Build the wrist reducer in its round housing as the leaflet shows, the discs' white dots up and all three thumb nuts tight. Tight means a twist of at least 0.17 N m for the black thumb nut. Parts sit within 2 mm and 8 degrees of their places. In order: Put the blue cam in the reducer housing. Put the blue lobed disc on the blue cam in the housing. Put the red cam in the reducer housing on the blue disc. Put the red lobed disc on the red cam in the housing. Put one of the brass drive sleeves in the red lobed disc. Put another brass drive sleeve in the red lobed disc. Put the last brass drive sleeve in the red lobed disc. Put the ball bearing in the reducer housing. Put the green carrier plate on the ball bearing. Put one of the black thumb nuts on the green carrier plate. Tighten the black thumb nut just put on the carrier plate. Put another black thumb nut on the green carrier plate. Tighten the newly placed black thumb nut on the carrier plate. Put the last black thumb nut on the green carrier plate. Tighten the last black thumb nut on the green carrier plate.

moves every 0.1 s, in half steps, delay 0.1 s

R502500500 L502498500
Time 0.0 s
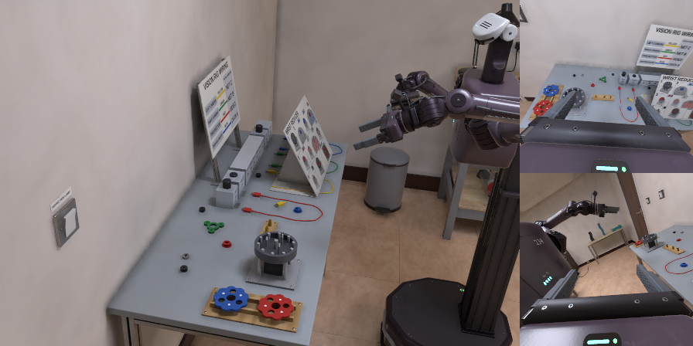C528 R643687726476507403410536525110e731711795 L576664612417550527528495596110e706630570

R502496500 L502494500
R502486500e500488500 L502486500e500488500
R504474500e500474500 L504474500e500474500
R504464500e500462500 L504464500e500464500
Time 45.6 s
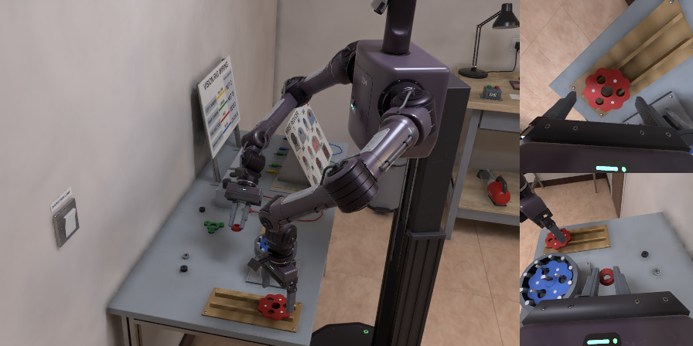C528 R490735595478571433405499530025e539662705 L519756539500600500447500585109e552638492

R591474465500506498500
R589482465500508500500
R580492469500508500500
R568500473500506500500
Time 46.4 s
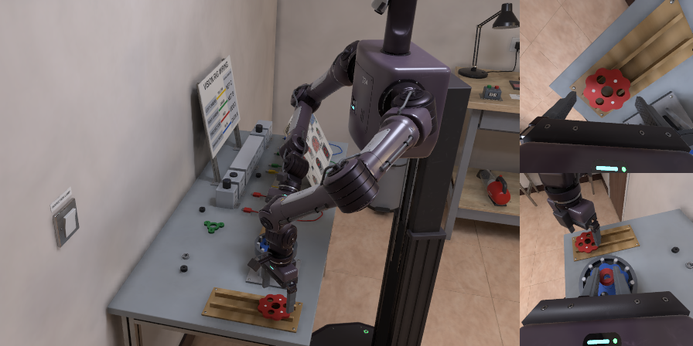C528 R518733584472570435408500539025e547670705 L519756539500600500447500585109e551638492

R502508502
hold
hold
hold
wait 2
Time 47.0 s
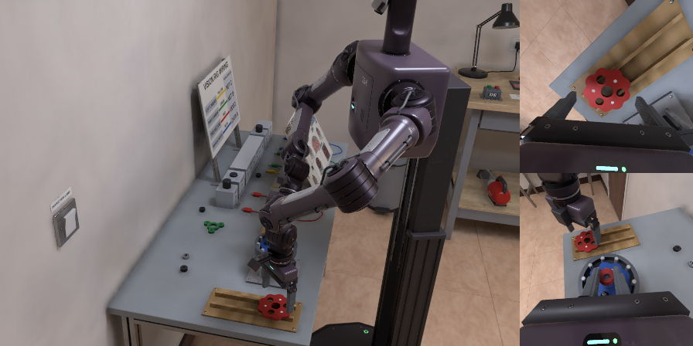C528 R518735584472570434408500539025e548670705 L519756539500600500447500585109e551638492

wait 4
R500502500502502500500
R500504500502504500500
R502506500
R502508502
R502508502
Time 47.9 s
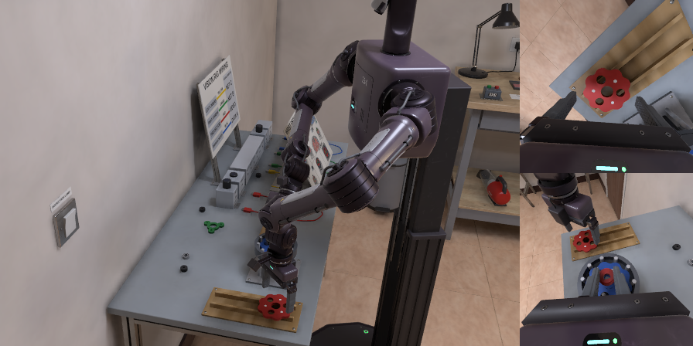C528 R518736583471571436409500541025e548671704 L519756539500600500447500585109e551638492

R502508502
R500508502
R500508502
R502508502
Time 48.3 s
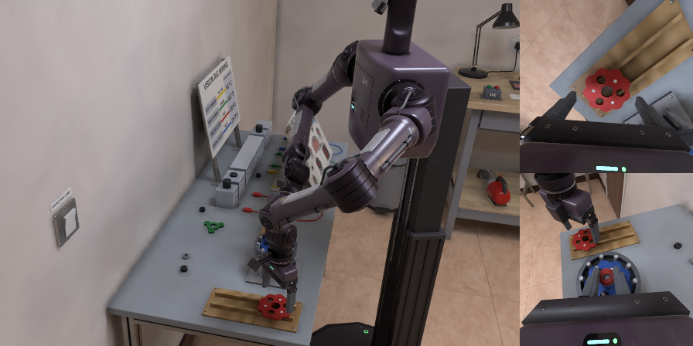C528 R518738584471571436409500541025e548671704 L519756539500600500447500585109e551638492

R502508502
R502510500
R502510500
R502508502
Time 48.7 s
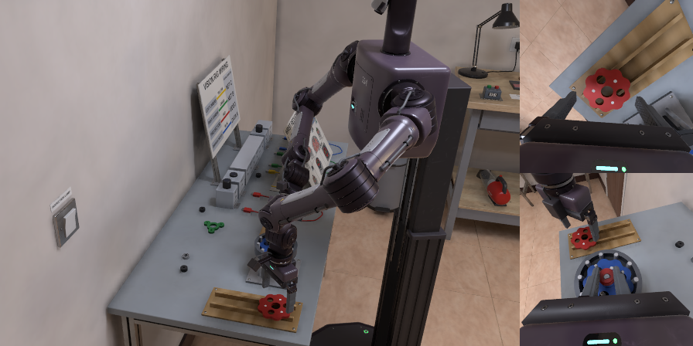C528 R518740583471571436409500541025e548672703 L519756539500600500447500585109e551638492

R502508502
R502508502
R502506502
R502504502
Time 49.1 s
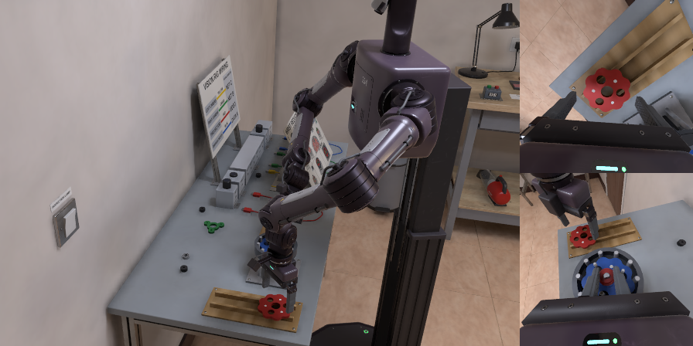C528 R518742584471571436409500541025e549673703 L519756539500600500447500585109e551638492

hold
hold
R502500502500500500510 L500506502
R502500502500500500507 L500516502
L502524502502498500500e490510512
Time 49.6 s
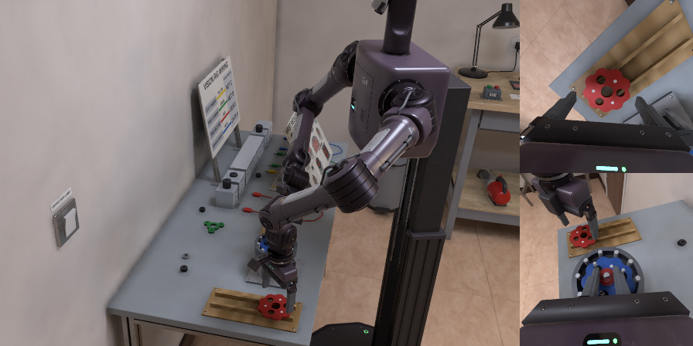C528 R518742584471571435409500541025e549673703 L519757539500600500447500585109e551638492

L502528502
L500524502
L502516502
L502506500
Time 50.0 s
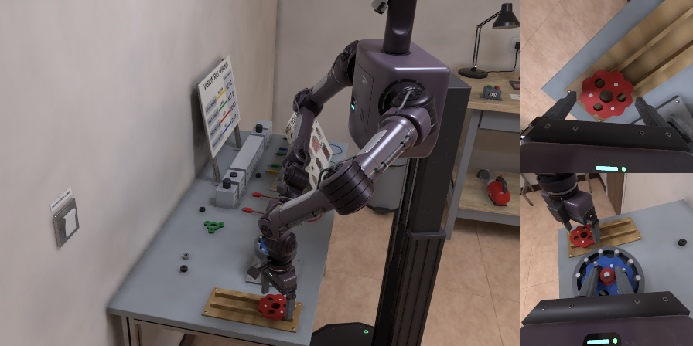C528 R518742584471571435409500541032e549673703 L519762539500600501446500584109e550640494

hold
hold
L502500502498500500460
L500500502498500500460
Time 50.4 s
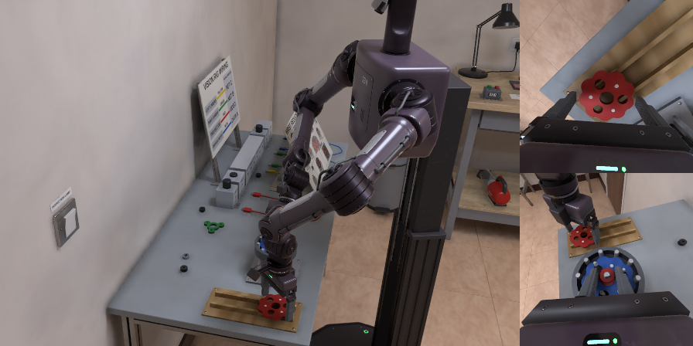C528 R518742584471571435409500541032e549673703 L519763539500600501446499584109e550641495

L500498502500500500460
hold
hold
L502498500500500500460
